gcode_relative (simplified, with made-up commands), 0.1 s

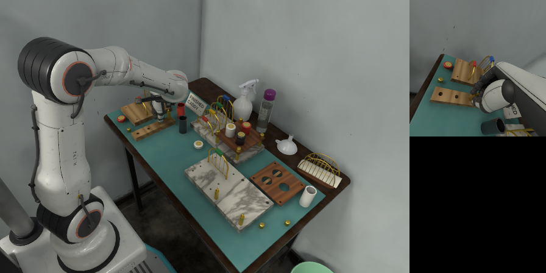R 512 295 79, 1 10 -99, 38 92 10, 1, tips 20 54 176, 35 78 179, 8 75 177, -14 61 80, -31 60 72. Base. Camera 44 -465 808, 51 52 -69, 75 -66 5

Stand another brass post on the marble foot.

G91 G1 X-0.7 Y0.0 Z7.4 A0.0 B0.0 C0.0 S0.0
M100 (thumb) 0.2 1.3 0.1
M100 (index) -0.5 -1.4 0.1
